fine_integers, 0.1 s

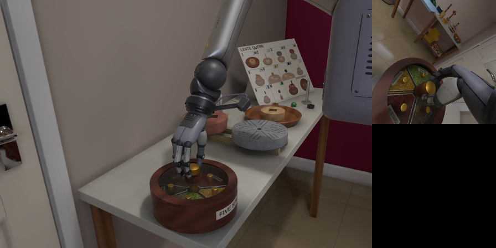R 353 94 98, 0 0 -100, 4 100 0, 35, tips 12 15 105, 20 63 106, 6 63 105, -8 33 56. Base. Camera 30 567 418, 54 -76 -36, -83 -56 -5
35347,9420,9823,642,31402,-36,3547,1202,1507,10462,1979,6341,10566,556,6287,10544,-803,3343,5551,0,0,0

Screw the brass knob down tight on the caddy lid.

35381,9410,10079,-7257,30630,53,3541,1217,1524,10464,1976,6342,10568,554,6292,10540,-805,3342,5562,8,4,3
